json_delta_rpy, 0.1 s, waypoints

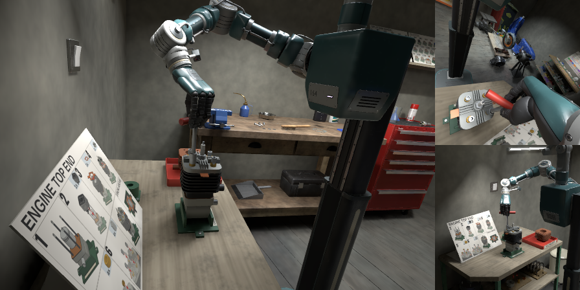R 461 14 1116, 0 -1 -100, -71 71 0, 6, tips 13 31 125, 20 51 126, 4 52 125, -13 50 123, -27 58 112. Base. Camera 573 645 1265, -26 -92 -30, -97 23 12

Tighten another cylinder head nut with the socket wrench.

{"arm": {"position": {"x": 1.6, "y": 0.2, "z": -1.0}, "rotation": {"roll": 0.0, "pitch": 0.4, "yaw": 6.2}, "grip": 0.08, "thumb": {"thumb_x": -1.0, "thumb_y": -1.8, "thumb_z": -0.6}, "index": {"index_x": -1.0, "index_y": 0.3, "index_z": -1.2}, "middle": {"middle_x": 0.0, "middle_y": 0.9, "middle_z": -0.2}, "ring": {"ring_x": 0.0, "ring_y": 2.6, "ring_z": -0.1}, "little": {"little_x": 1.0, "little_y": 3.2, "little_z": 0.0}}, "base": {"forward": 0.1, "left": -0.2, "turn_left": 0.0}}
